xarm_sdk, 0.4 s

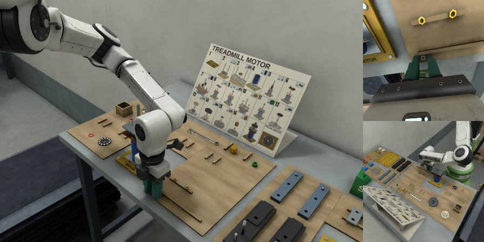R 550 -131 12, 0 0 -100, 1 -100 0, 24. Base. Camera 112 -620 686, 63 56 -55, 68 -73 3
arm.set_servo_cartesian([550.2, -131.1, 12.0, 179.9, 0.1, 0.3])
arm.set_gripper_position(218)
base.move(0.0, 0.0, 0.0)

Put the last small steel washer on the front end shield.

arm.set_servo_cartesian([550.8, -131.8, 11.7, 179.9, 0.0, 0.4])
arm.set_gripper_position(178)
base.move(0.1, 0.1, 0.0)
